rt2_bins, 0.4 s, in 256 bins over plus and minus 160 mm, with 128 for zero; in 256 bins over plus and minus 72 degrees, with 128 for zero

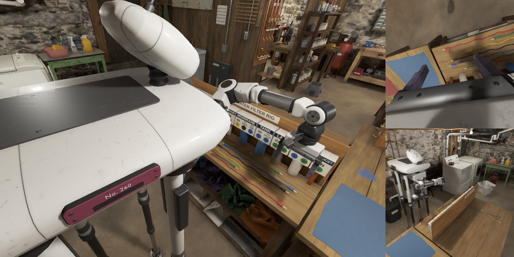R 554 -274 1137, 0 0 -100, 0 100 0, 110. Base. Camera -38 -396 1625, 52 62 -59, 79 -62 4

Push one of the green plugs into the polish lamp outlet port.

0 144 186 110 127 126 154 93 128 128 128
